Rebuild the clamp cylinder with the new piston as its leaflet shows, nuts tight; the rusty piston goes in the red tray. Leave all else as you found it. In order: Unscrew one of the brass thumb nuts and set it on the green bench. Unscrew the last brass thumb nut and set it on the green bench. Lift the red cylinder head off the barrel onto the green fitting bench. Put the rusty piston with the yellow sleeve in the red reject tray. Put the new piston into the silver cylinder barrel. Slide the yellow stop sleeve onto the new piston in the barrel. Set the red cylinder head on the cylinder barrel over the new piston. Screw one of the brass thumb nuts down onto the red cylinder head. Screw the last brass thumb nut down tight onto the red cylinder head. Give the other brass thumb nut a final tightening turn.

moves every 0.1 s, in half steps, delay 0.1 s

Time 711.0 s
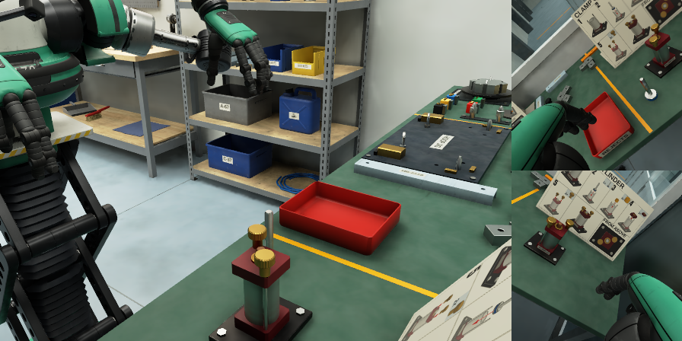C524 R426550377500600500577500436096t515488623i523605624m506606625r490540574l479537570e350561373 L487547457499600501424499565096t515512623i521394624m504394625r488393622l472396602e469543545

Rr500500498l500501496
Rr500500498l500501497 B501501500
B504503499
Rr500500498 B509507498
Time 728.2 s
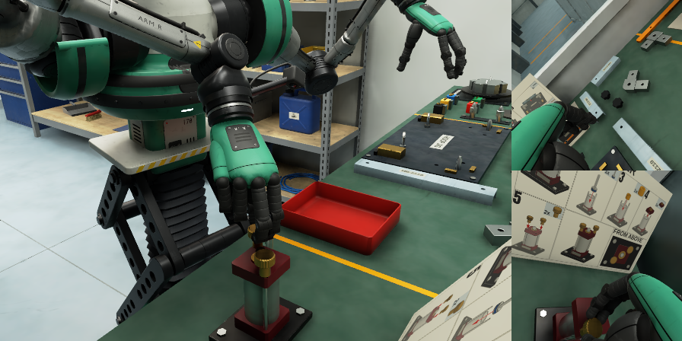C524 R500575372500600500544500410018t516532624i524563625m506565625r490540561l479540556e422491359 L589547485500600500433500574096t515512623i521394624m504394625r488393622l472396602e539560549

R500498496499390498500l500500498
R500498496501396497500i499498500r500501497l500500498
R501498497501406497500
R503498496501416497500r500501498l500501498
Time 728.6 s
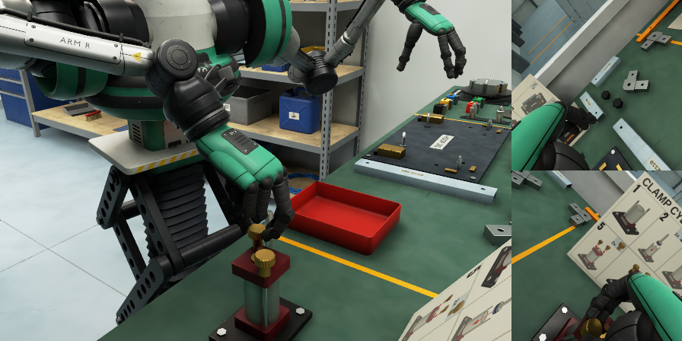C524 R500575372499600500594501466018t516532624i524563625m506565625r490541558l479540553e400502358 L589547485500600500433500574096t515512623i521394624m504394625r488393622l472396602e539560549

R504498496501422497500
R504498494502422499500e495534494
R504498496502422499500r499501499l500501499e507552487
R504498496502420499500e520556486 Le500498500
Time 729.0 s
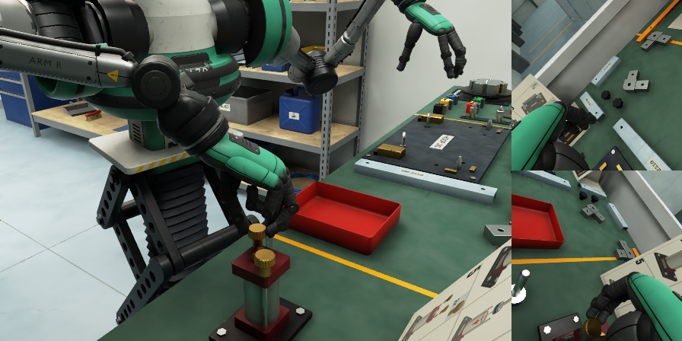C524 R500575372499600499598501520018t517531625i523563625m506565625r490541557l478541551e395507358 L589547485500600500433500574096t515512623i521394624m504394625r488393622l472396602e539559549

R504498496502408499500
R504500498503392501500
R504498500503382501500t496511496i500497499r500501500
R504498500503380501500
